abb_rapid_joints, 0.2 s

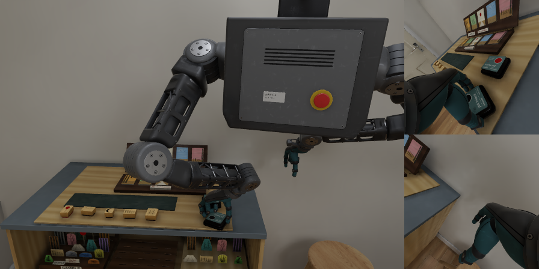R joints 49 42 -95 119 11 -64 75, 394 -60 123, -1 0 -100, 94 34 -1, 53, tips 15 0 124, 15 93 125, 6 44 74, -10 40 66. L joints -47 19 -38 121 -48 -94 124, 98 201 32, 0 1 -100, -23 -97 -1, 73, tips 15 -2 124, 24 -90 125, 6 -90 125, -10 -41 57. Torso joints 592. Base. Camera -770 50 652, 92 22 -33, 24 -97 2
T_ROB_R: MoveAbsJ [49.3,42.2,-95.0,118.5,11.3,-64.0,75.2], vmax, fine, tool0;
T_ROB_R: g_MoveTo 53.2;
T_ROB_R: Set_thumb [15.2,0.2,124.5];
T_ROB_R: Set_index [15.2,93.3,125.3];
T_ROB_R: Set_middle [6.3,43.6,74.5];
T_ROB_R: Set_ring [-10.0,40.5,66.4];
T_ROB_L: MoveAbsJ [-46.9,18.9,-37.8,120.8,-48.1,-94.3,123.6], vmax, fine, tool0;
T_ROB_L: g_MoveTo 73.2;
T_ROB_L: Set_thumb [15.3,-2.2,124.3];
T_ROB_L: Set_index [23.6,-90.4,125.2];
T_ROB_L: Set_middle [6.2,-90.3,125.1];
T_ROB_L: Set_ring [-9.8,-41.4,57.1];
Set_torso [592.1];
Set_base [0.0,0.0,0.0];

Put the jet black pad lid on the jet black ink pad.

T_ROB_R: g_MoveTo 53.3;
T_ROB_R: Set_thumb [15.1,-0.1,124.5];
T_ROB_R: Set_middle [6.3,44.4,74.3];
T_ROB_R: Set_ring [-10.0,40.6,66.4];
T_ROB_L: g_MoveTo 77.6;
T_ROB_L: Set_thumb [15.3,-0.7,124.3];
T_ROB_L: Set_index [23.6,-92.9,125.1];
T_ROB_L: Set_middle [6.3,-92.9,125.0];
T_ROB_L: Set_ring [-9.8,-40.5,63.7];
